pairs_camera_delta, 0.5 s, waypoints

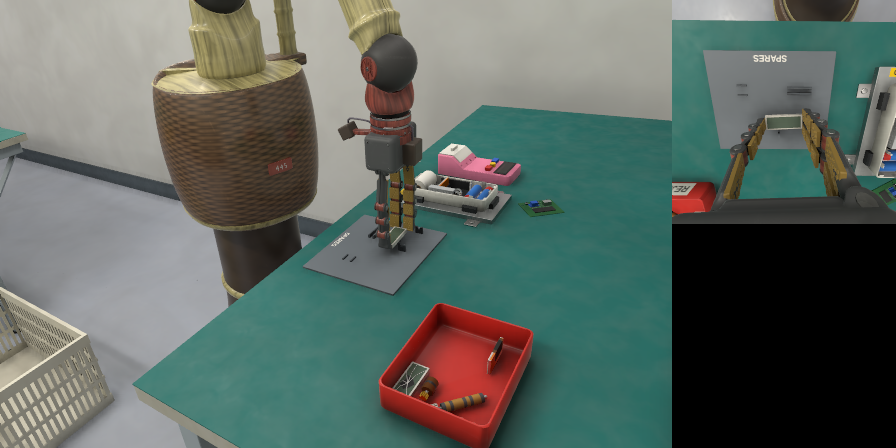R 100 6 889, 8 87 49, 51 -46 73, 58. Base. Camera 482, -9 -87 -48

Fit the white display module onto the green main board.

position x=+32 y=-68 z=-27 rotation rx=+0.2 ry=+5.1 rz=+2.6 grip=-10 | base forward=+0 left=+0 turn_left=+0.0
